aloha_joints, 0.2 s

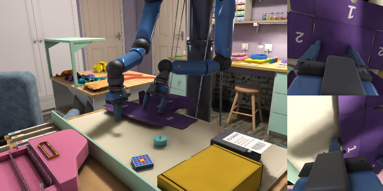R joints -20 36 50 0 -85 110, 625 -28 27, 1 0 -100, -100 0 -1, 0. L joints -36 -8 106 -18 -72 37, 453 38 29, 50 0 -87, 0 -100 0, 94. Torso joints 683. Base. Camera 1289 713 423, -72 -63 -29, -65 76 -3
[-0.625, -0.147, 1.845, -0.316, -1.264, 0.649, 1.00, -0.341, 0.628, 0.881, -0.004, -1.484, 1.917, 0.00, 0.683, 0.000, 0.000, 0.000]

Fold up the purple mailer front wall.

[-0.620, -0.144, 1.825, -0.310, -1.252, 0.653, 1.00, -0.340, 0.632, 0.867, -0.004, -1.478, 1.916, 0.00, 0.683, 0.000, 0.000, 0.000]
